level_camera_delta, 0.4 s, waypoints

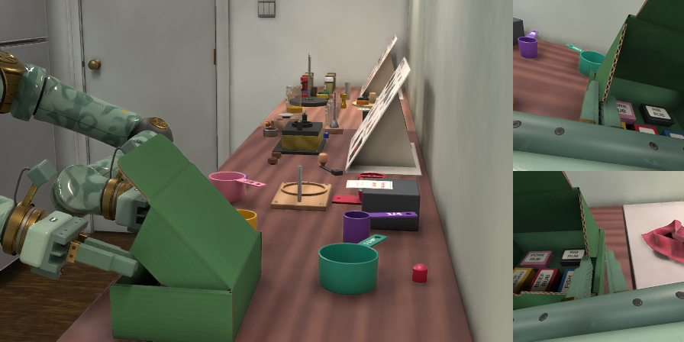R -164 330 860, 95 31 -5, -1 -12 -99, 19. L -90 338 1091, 97 14 -19, -19 -2 -98, 3. Base. Camera 438, 0 24 97, 100 0 0

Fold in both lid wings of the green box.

R510484484490485517495 L502500502500499502497 B500500500
